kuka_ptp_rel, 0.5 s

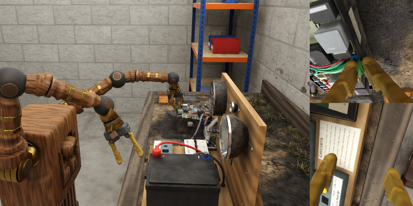R joints 172 11 27 117 -40 -45 144, 427 -157 857, 41 -7 -91, -91 7 -41, 71. L joints 125 29 26 44 -58 -76 89, 614 502 801, 14 35 -93, -99 2 -15, 6. Torso joints 90. Camera 570 -1024 1386, -5 94 -35, 100 6 0

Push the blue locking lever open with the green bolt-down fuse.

L: PTP_REL {A1 0.94, A2 2.42, A3 2.02, A4 1.53, A5 0.32, A6 1.51, A7 -16.84}
L: GRIP(0.0)
